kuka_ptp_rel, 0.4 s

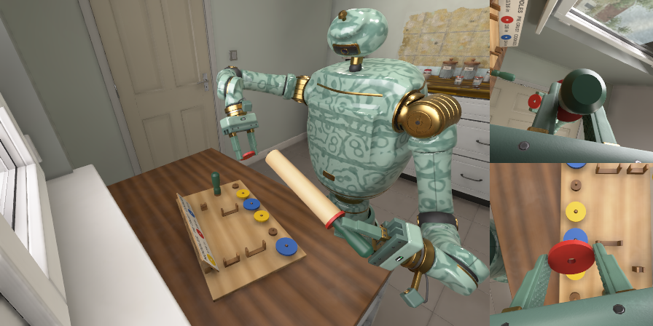R joints 115 36 -94 105 -91 77 -55, 491 -50 194, 2 45 -89, 98 15 10, 50. L joints 6 17 32 113 136 -80 -122, 468 309 161, 65 -73 23, 1 31 95, 25. Torso joints 250. Base. Camera 807 528 520, -41 -78 -48, -87 49 -5

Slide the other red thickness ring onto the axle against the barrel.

R: PTP_REL {A1 -6.38, A2 -0.76, A3 8.72, A4 -0.64, A5 6.18, A6 -9.81, A7 2.37}
R: GRIP(40.0)
L: GRIP(0.9)
